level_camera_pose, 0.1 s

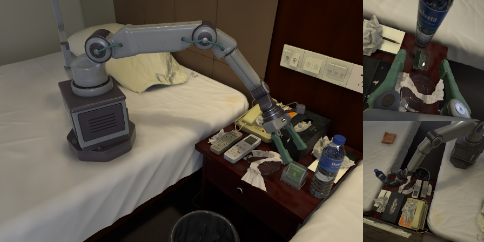R 346 563 658, 49 72 -50, -72 0 -70, 76. Camera 1181, 0 56 83, 100 0 0
R586641415549572450428500430076

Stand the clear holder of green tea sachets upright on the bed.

R587642414
